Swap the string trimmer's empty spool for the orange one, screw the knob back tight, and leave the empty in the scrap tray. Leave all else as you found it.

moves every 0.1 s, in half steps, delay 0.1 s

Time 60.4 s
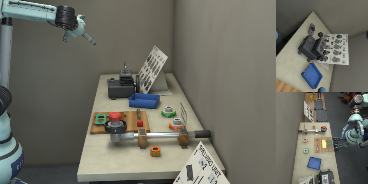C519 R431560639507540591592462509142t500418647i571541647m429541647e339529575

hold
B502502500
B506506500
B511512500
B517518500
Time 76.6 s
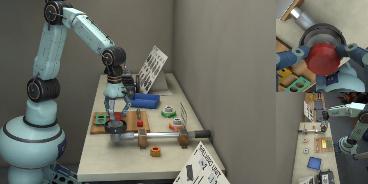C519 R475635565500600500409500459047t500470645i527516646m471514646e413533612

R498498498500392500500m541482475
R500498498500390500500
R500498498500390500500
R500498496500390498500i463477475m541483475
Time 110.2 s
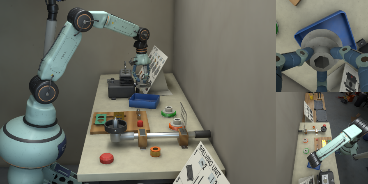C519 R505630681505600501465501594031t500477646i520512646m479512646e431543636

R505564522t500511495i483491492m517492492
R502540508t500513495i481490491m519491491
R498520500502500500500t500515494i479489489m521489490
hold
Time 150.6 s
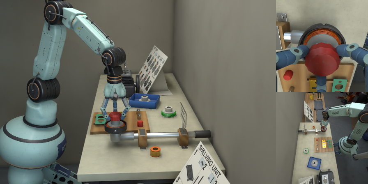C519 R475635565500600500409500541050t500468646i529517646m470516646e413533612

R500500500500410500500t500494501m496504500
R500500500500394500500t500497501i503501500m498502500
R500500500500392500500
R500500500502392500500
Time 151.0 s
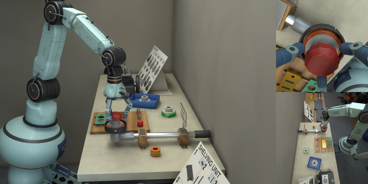C519 R475635565500600499402500482063t500461646i534520646m466520646e413533612

R500500500502392500500
R500500500500392500500
R500500500500392500500
R500500500502392500500
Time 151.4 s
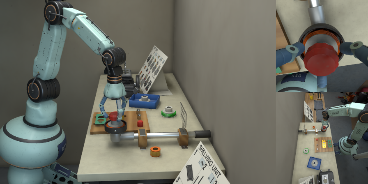C519 R475635565500600500447499415063t500461647i534520646m466520646e413533612

R500500500502392500500
R500500500500392500500
R500500500500392498500
R500500500502394500500
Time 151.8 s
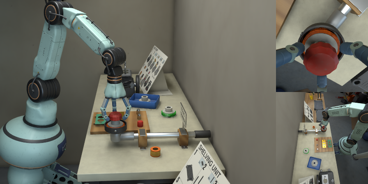C519 R475635565500600500516500401063t500461647i534520646m466520646e413533612

R500500500500392500500
R500500500500394500500
R500500500500392500500
R500500500500394500500
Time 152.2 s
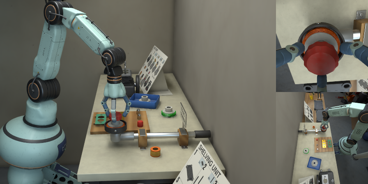C519 R475635565500600500589500454063t500461647i534520646m466520646e413533612

R500500500500392500500
R500500500500392500500
R500500500500392500500
R500500500500390500500
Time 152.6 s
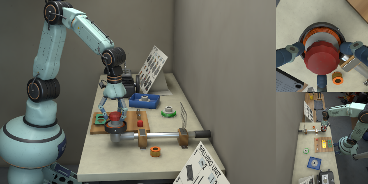C519 R475635565500600500595500533063t500461647i534520646m466520646e413533612

R500500500500392500500
R500500500500392500500
R500500500500392500500
R500500500500392500500
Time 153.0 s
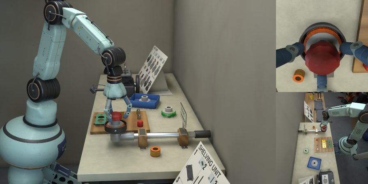C519 R475635565500600500540500592063t500461647i534520646m466520646e413533612

R500500500500392500500t500505500i496498500m504498500
R500500500500392500500
R500500500500400500500t500505500i496498500m504498500
R500500500500436500500t500505500i496498500m504498500
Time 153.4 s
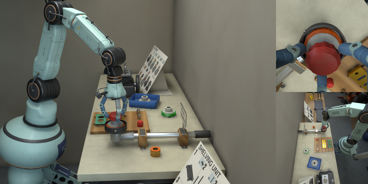C519 R475635565500600500460500592057t500464647i532519646m468518646e413533612

Rt500505500i496498500m504498500
Rt500505500i501500500m504498500
Rt500511496i486491495m515492495
R500500500500508500500t500523490i471482485m529483485
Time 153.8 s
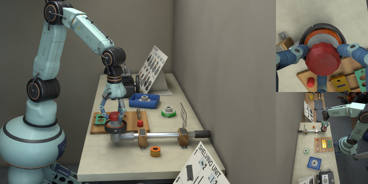C519 R475635565500600500436500577051t500468647i530518647m471517647e413533612

R498500500500546500500t500532483i461476474m539478474
R500500500500588500500i462477475m538478475
R500500500500604500500i462478476
R500498500500610500500i461479476m536477476
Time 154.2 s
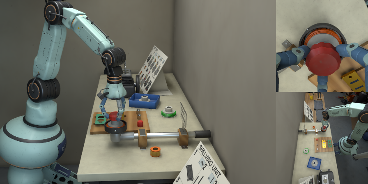C519 R475635565500600500466500594046t500471646i529516646m474517646e413533612

R500498500500612500500
R500498502500610500500
R500498502500610500500
R502498502500608500500
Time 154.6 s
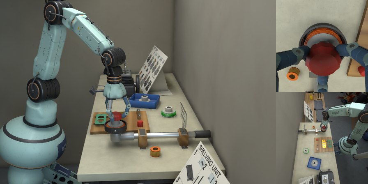C519 R475635565500600500538500593046t500471646i529516646m474517646e413533612

R502498502500610500500
R502498500500610500500
R504498500500610500500
R504498500500610500500
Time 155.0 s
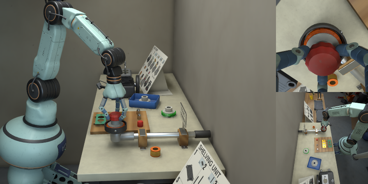C519 R474636565500600500594500534046t500470646i529516646m474516646e413533612

R504498500500608500500i460481476m535477476
R504498500498610500500
R504500498498610500500
R504500498500608500500
